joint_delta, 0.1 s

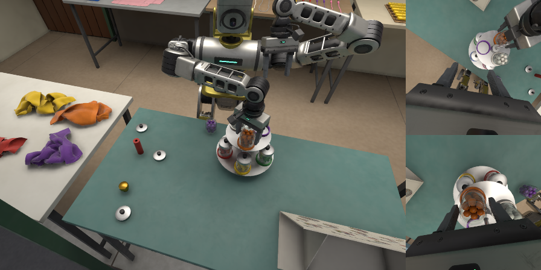R joints 112 -8 -99 68 -65 88 -75, 420 109 208, 0 0 -100, -52 -85 0, 68. L joints 141 50 -78 130 -50 108 -77, 246 181 363, 33 10 -94, 29 -96 0, 68. Torso joints 339. Base. Camera 967 53 832, -64 -13 -76, -18 98 -2

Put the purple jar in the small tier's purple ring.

R504500504497503505498500 B500500500
